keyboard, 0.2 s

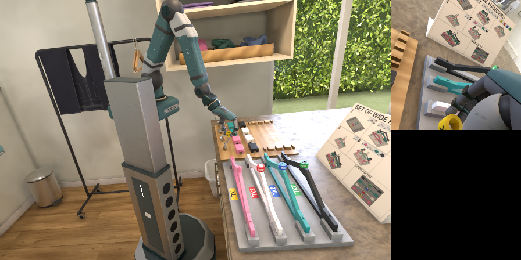R 117 434 946, 1 100 1, 86 0 -51, 21, tips 16 29 124, 21 64 126, 4 64 126. Base. Camera 603, -4 39 92, 99 10 0

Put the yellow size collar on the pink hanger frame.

> d1 r5 s55 e6 x15
